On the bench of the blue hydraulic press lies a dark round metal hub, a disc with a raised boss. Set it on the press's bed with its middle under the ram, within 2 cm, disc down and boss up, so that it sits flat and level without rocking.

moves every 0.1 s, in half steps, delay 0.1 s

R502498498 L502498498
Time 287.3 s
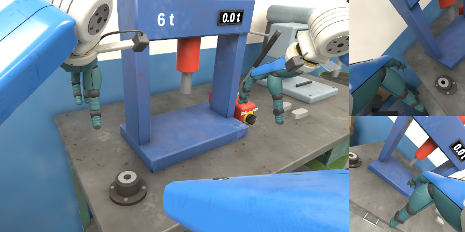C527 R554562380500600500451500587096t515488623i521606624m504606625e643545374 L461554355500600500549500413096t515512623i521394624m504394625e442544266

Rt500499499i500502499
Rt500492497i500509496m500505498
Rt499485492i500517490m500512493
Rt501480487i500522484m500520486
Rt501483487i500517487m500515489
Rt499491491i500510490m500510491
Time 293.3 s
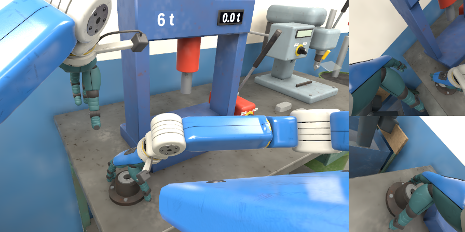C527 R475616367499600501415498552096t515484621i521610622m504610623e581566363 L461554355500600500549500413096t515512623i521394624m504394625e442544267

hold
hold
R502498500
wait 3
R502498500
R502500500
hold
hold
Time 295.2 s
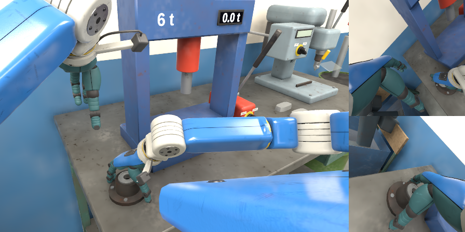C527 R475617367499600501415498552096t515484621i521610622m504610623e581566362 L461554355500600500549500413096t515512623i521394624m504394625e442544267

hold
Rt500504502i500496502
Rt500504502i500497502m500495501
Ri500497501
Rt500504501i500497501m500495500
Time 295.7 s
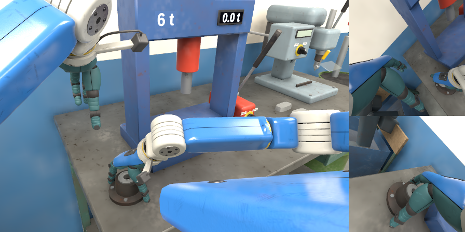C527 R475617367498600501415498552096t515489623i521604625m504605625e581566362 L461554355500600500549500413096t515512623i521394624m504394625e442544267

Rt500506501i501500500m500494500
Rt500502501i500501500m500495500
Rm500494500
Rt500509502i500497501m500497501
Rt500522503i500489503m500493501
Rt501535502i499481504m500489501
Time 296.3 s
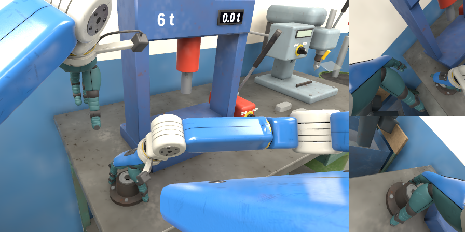C527 R475617367499600501415498552095t515492624i521602625m504601625e581566362 L461554355500600500549500413096t515512623i521394624m504394625e442544267

Rt501536501i499480503m500486500
Rt501535501i499480503
hold
hold
R506492499
R508484499
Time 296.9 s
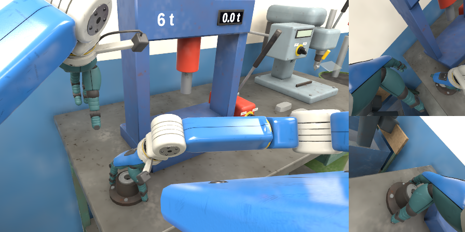C527 R475617367499600501415498552092t515494625i521601626m504601625e581566362 L461554355500600500549500413096t515512623i521394624m504394625e442544267

R508478501
R506470501
R508454501500502502500
R512434500500506502500
R523420507500516500500
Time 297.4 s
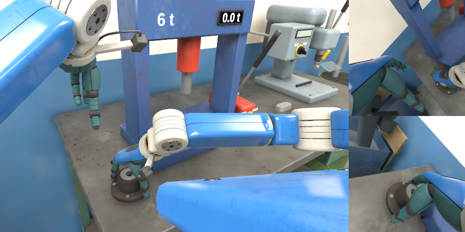C527 R477611367498600501415498553092t516495625i521601626m504601625e583564365 L461554355500600500549500413096t515512623i521394624m504394625e442544267

R537416515500526500500
R554428524500532500500t499534501e526478522
R570444532500534500500e540486524
R587466541500536500500e556496522
R598482548500538500500e565506518
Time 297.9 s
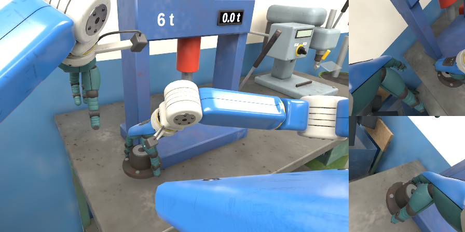C527 R488596373498600501430498571092t515495625i521601626m504601625e591561370 L461554355501600500549500413096t515512623i521394624m504394625e442544266

R604490559500540500500e569506516
R599494564500540498500e565506512
R586496576500540498500e554500510
R574498586502540500500e542496508
R561500598502540500500e529492508
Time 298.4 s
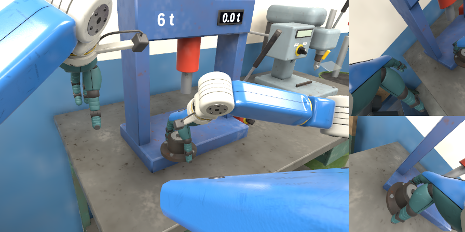C527 R511596389499600501457499590092t514495625i521601626m504601625e606562373 L461554355500600500549500413096t515512623i521394624m504394625e442544266

R552500603500540500500e515490506
R542500607500542500500e499488506
R537500610500542500500e485484506
R531500611502540500500e473482506
R528500607502538500500e466482503
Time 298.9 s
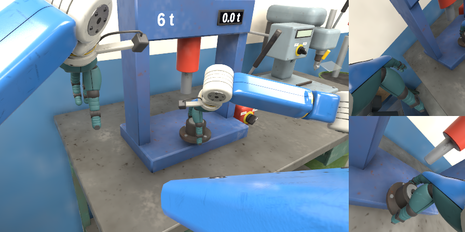C527 R522598416500600501492499600092t514495625i521601626m504601625e606559374 L461554356500600500549500413096t515512623i521394624m504394625e442544266

R527502595502530500500e466482503
R522504578502520500500e470484503
R516510554502510500500e480492499
R508516529e486498498
R503510510
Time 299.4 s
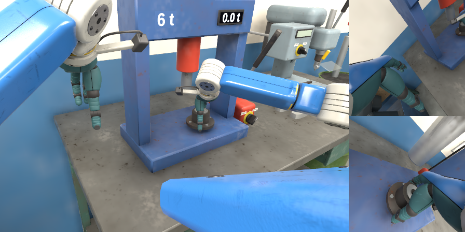C527 R527602437500600501511499599092t514495625i521601626m504601625e601556374 L461554356500600500549500413096t515512623i521394624m504394625e442544266

hold
hold
hold
hold
R504492497
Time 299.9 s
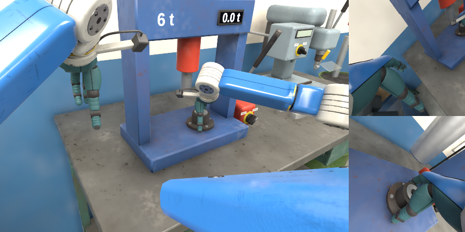C527 R527603437500600501511499599092t514495625i521601626m504601625e601557374 L461554356500600500549500413096t515512623i521394624m504394625e442544266

hold
hold
R501490496
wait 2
R495490497501500510500t501529502i499482503m501487501
R487492496505500517500t501527502i499484503m501488501
R481492497506500527500t501525502i499486503
R475490498507500533500t501524503m501489501
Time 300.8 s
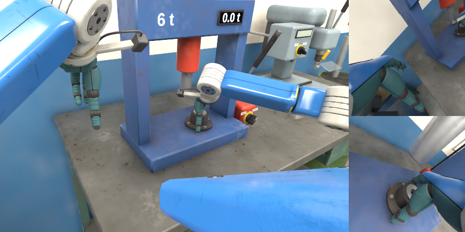C527 R524603437490599504511498599092t514494625i521601626m504601625e603559374 L461554356500600500549500413096t515512623i521394624m504394625e442544266

R473490498508500537500t501522502i500487502
R471490498508500537500i500489502m501490500
R471492498508500537500i500491502
R471494498507500535500i500493501m500492500
R475496498506498529500
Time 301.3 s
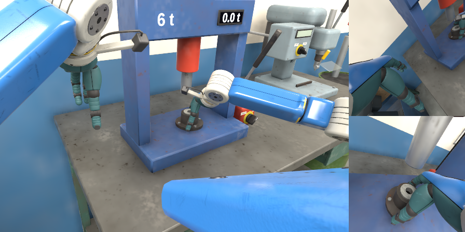C527 R516602438463593509512495599090t514494624i521597627m505599625e607564372 L461554355500600500549500413096t515512623i521394624m504394625e442544266

R482498499505498521500
R491498497502500514500t503521502
R497496496i499494501
Ri499495501
hold
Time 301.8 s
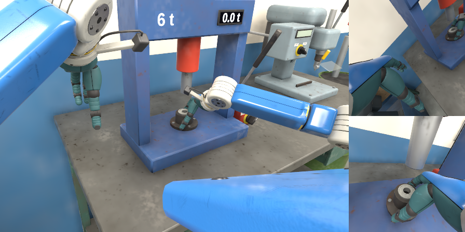C527 R513602438451586511512494599087t516496625i521596627m504599626e609568370 L461554355500600500549500413096t515512623i521394624m504394625e442544266

hold
R502504498t500509501i500498500m500496500
R504506497t499500500i501500500m500499500
R506504497t499498500i500502499m500502500
R508502499t499496500i500505499m500504501
R512496498t499492497i499514494m500512497
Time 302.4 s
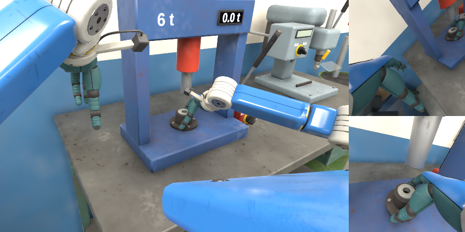C527 R513602438451586512512494599090t517494624i522596627m504600625e609568370 L461554355500600500549500413096t515512623i521394624m504394625e442544266

R520488497t497484492i499523488m500516493
R533470493t499484492i500517491m500512494e533490507
R549456487t500491496i501509495
R565440472t501498499i501501499
R577434458
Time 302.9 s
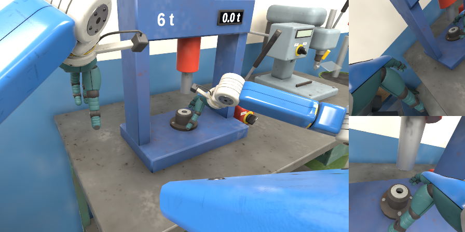C527 R519598437451586512513494599096t515476617i521617618m504616620e615567370 L461554355500600500549500413096t515512623i521394624m504394625e442544266

R578432444t500501500
R575434432e582482494
R571436424
R568438425
R555450435
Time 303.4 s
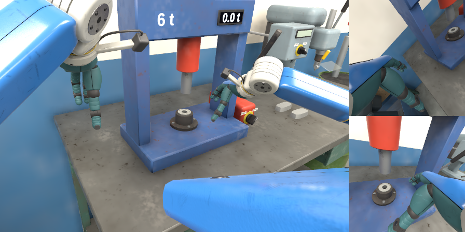C527 R538581421451586512513493599096t515478617i521616618m504617619e639563368 L461554355500600500549500413096t515512623i521394624m504394625e442544266

R539464452
R522480472
R508490489
hold
hold
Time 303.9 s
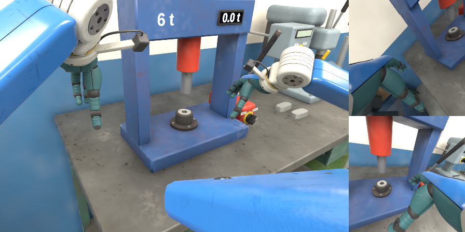C527 R545575413451586512513494599096t515478617i521616618m504617619e644562367 L461554355500600500549500413096t515512623i521394624m504394625e442544266

hold
hold
hold
R498498500
hold
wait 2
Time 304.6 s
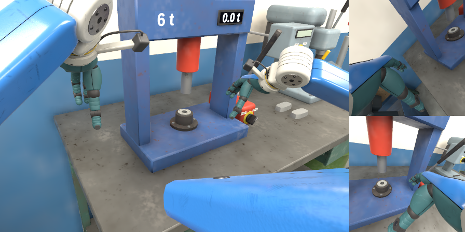C527 R545575413451587511513494599096t515478617i521616618m504617619e644562367 L461554355500600500549500413096t515512623i521394624m504394625e442544266

hold
hold
hold
hold
hold
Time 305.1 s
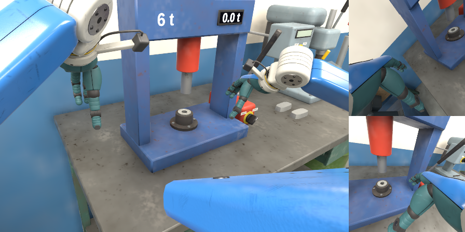C527 R545575413451586511513494599096t515478617i521616618m504617619e644562367 L461554355500600500549500413096t515512623i521394624m504394625e442544266

hold
hold
hold
hold
hold
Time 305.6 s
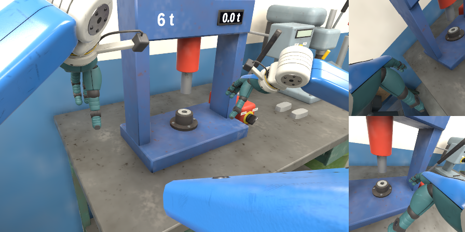C527 R545575413451586511513494599096t515478617i521616618m504617619e644562367 L461554355500600500549500413096t515512623i521394624m504394625e442544266

done
